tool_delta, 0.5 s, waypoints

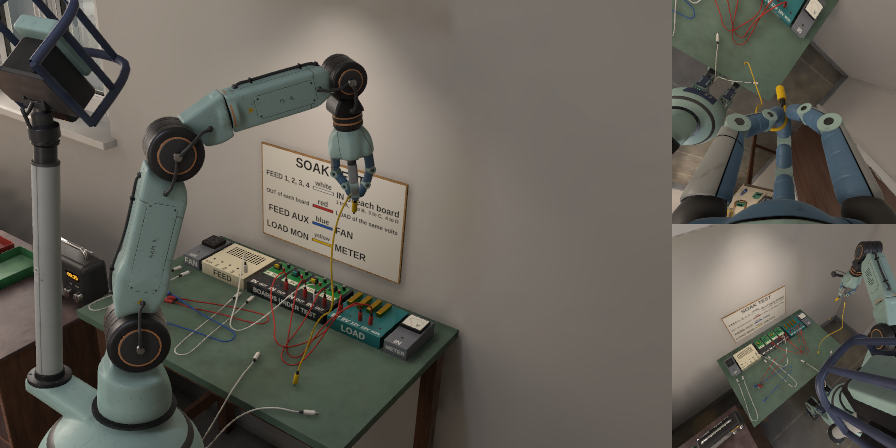R 59 603 1353, 13 99 8, 87 -8 -49, 2, tips 0 -8 146, 10 5 148, -7 4 146. Base. Camera 1131, 1 45 89, 100 -3 0

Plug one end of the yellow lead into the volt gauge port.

R514555607505490500498t500502499i496498499m502499499 B500500500
